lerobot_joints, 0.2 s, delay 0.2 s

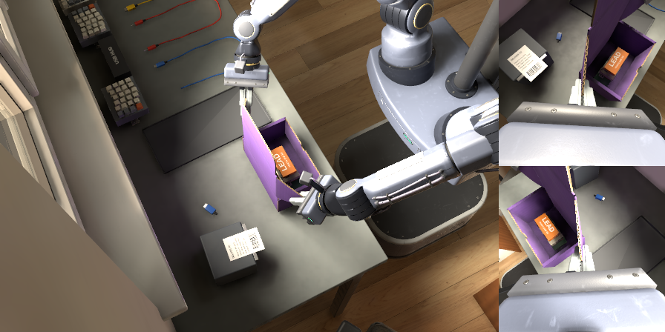R joints -12 32 -23 92 39 46 88, 569 -160 140, 33 52 -79, 84 -54 0, 3. L joints 1 32 2 92 20 38 104, 571 122 140, 32 -53 -79, -85 -52 0, 3. Torso joints 430. Base. Camera 855 556 1431, -16 -40 -90, -89 45 -4
{"right_j1.pos": -11.9, "right_j2.pos": 32.1, "right_j3.pos": -23.1, "right_j4.pos": 92.1, "right_j5.pos": 39.2, "right_j6.pos": 45.5, "right_j7.pos": 87.8, "right_grip.pos": 2, "left_j1.pos": 1.1, "left_j2.pos": 31.9, "left_j3.pos": 1.6, "left_j4.pos": 92.2, "left_j5.pos": 20.0, "left_j6.pos": 38.2, "left_j7.pos": 104.1, "left_grip.pos": 2, "t1.pos": 430.5, "forward.pos": 0.0, "left.pos": 0.0, "turn_left.pos": 0.0}

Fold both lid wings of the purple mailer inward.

{"right_j1.pos": -21.6, "right_j2.pos": 27.7, "right_j3.pos": -27.5, "right_j4.pos": 103.1, "right_j5.pos": 41.2, "right_j6.pos": 28.8, "right_j7.pos": 101.9, "right_grip.pos": 4, "left_j1.pos": -10.8, "left_j2.pos": 27.7, "left_j3.pos": -7.2, "left_j4.pos": 102.4, "left_j5.pos": 19.5, "left_j6.pos": 23.1, "left_j7.pos": 122.7, "left_grip.pos": 4, "t1.pos": 430.5, "forward.pos": 0.0, "left.pos": 0.0, "turn_left.pos": 0.0}
